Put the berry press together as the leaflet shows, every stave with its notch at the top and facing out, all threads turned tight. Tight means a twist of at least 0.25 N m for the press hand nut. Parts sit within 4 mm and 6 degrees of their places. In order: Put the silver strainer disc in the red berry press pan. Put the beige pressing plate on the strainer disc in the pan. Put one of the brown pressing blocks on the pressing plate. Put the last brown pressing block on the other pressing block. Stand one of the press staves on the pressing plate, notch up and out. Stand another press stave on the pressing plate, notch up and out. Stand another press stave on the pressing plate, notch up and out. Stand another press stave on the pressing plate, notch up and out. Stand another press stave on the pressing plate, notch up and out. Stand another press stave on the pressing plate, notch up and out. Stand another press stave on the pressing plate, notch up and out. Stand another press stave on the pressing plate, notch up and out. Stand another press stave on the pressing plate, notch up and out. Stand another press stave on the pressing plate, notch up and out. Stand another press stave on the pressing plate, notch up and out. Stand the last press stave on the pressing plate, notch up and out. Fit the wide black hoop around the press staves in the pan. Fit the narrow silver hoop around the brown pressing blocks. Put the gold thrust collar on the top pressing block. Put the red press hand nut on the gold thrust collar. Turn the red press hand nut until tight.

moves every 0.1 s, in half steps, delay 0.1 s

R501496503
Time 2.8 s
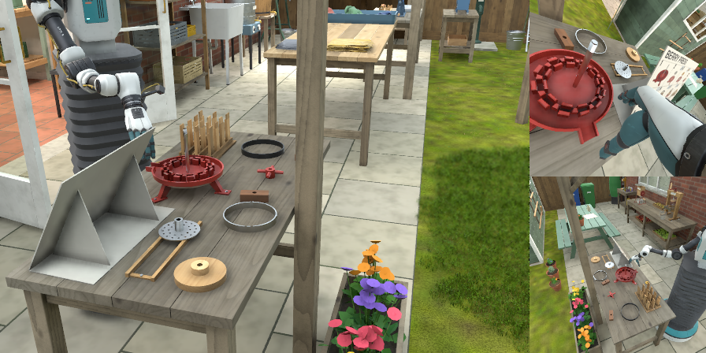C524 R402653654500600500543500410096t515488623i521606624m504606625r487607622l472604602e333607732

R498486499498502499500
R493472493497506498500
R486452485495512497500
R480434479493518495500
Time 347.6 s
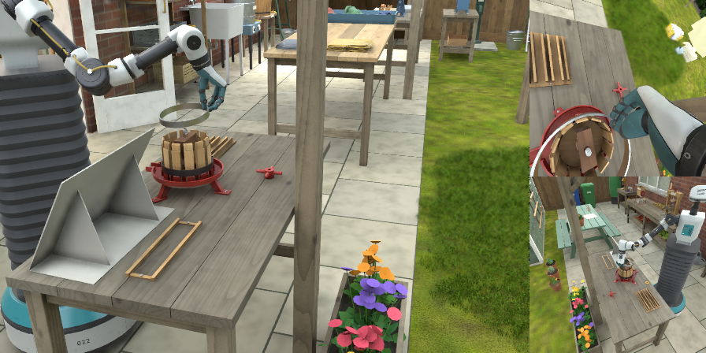C524 R451621663476596488584527546000t516539624i523553625m504553625r489545621l472551609e369592651

hold
hold
R499496502
hold
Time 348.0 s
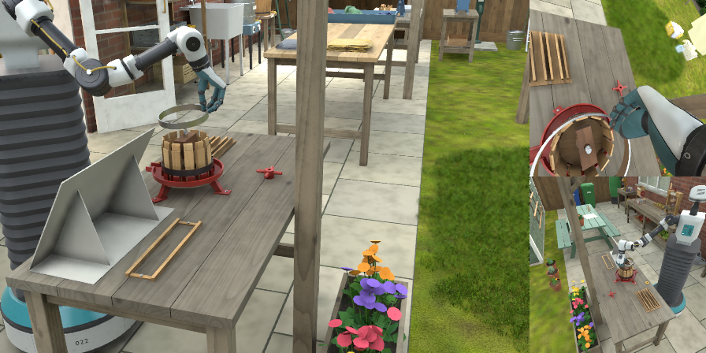C524 R453621663475596487584528546000t516539624i523553625m504553625r489545621l472551609e369592651

hold
hold
hold
hold
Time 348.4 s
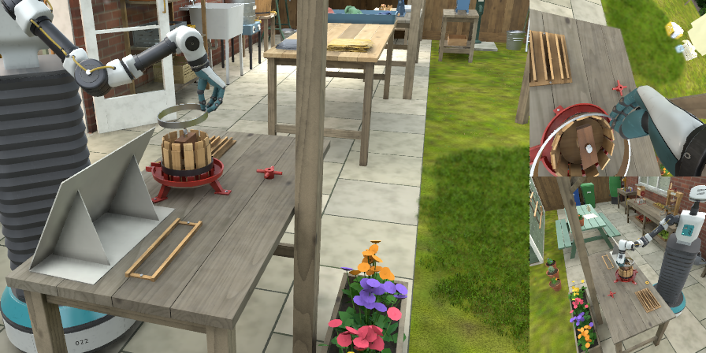C524 R452621663476596487584528546000t516539624i523553625m504553625r489545621l472551609e369593652

hold
R497512501
R497530498499502502500
R497540498t500529486i497483492m500491496r500497498
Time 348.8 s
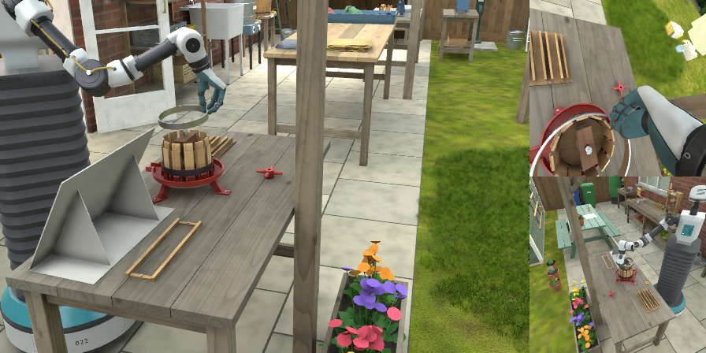C524 R452625663475596487585528546000t516539624i523553625m504553625r489545621l472551609e368594652

R497534498
R497518501i498484493
R497504501i503488496
Rr500502501
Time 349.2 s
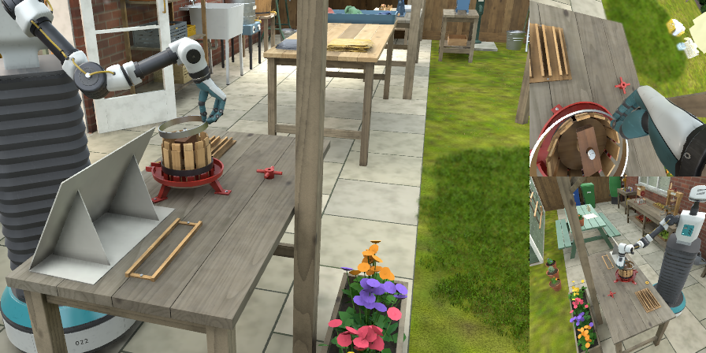C524 R452630663475596487585528545000t515539624i517554625m503552625r488543619l472551609e367595653

hold
Ri500485493r500501500
R496494502499500502500
Ri499485493r500498499
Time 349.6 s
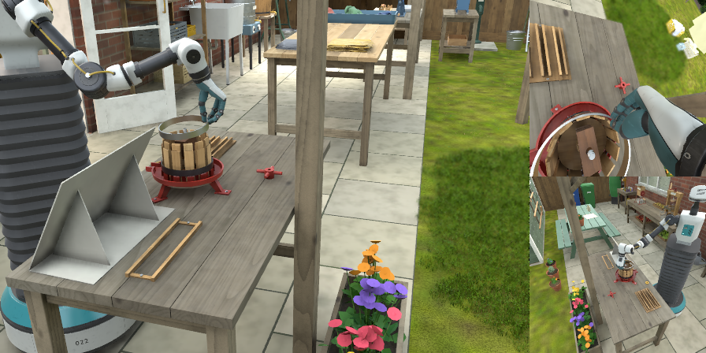C524 R452630663475596487585528545000t515539624i521553625m504553625r488545620l472551609e367595653

hold
hold
hold
hold
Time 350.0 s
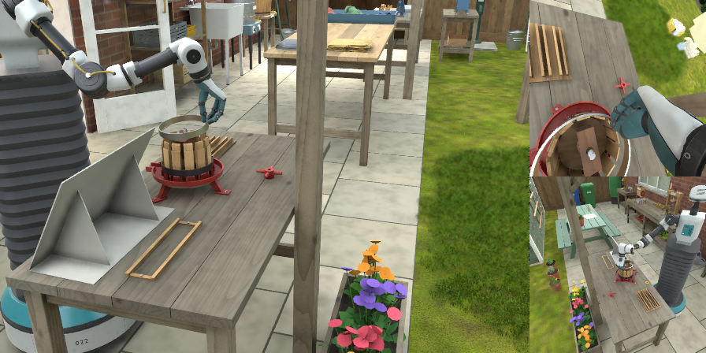C524 R452630663475596487585528545000t515539624i521553625m504553625r488545620l472551609e367595653

R494496501
Rr501497499
hold
hold
R498492503497496501500
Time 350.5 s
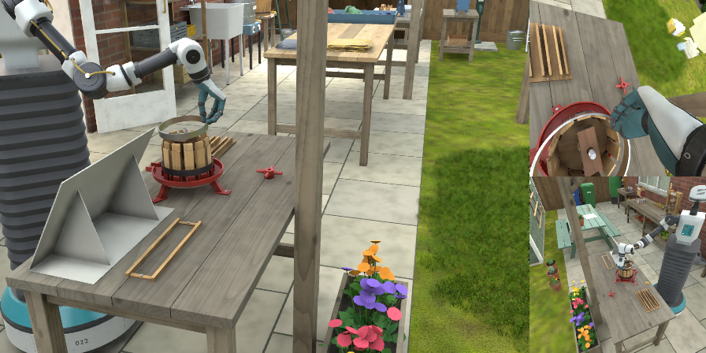C524 R452630663475596487585528545000t515539624i521553625m504552625r488544620l472551609e367595653

R497492505494490501500
R497492505493488503500
R497494505496490502500
R498492503497494501500
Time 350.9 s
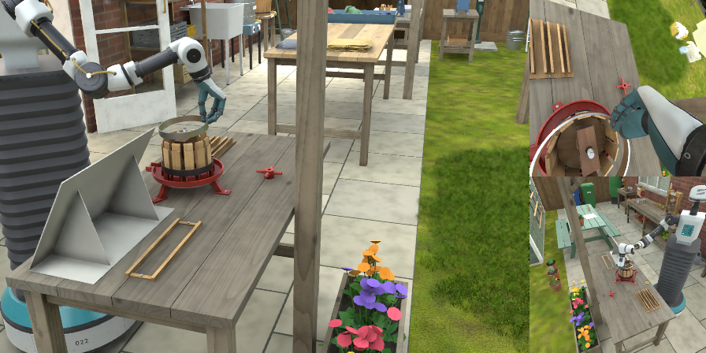C524 R452630663475595483582530549000t515539624i521553625m504552625r489544620l472551609e368595654

R496494502
hold
R497496501499500502500
R497494501
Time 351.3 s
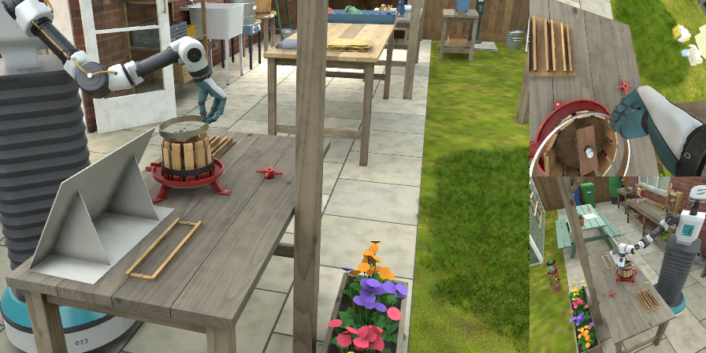C524 R452630663476595482581530551000t516539624i521553625m504552625r489544620l472551609e368595655

Rt499529486r500497498
hold
hold
R496510502499496502500
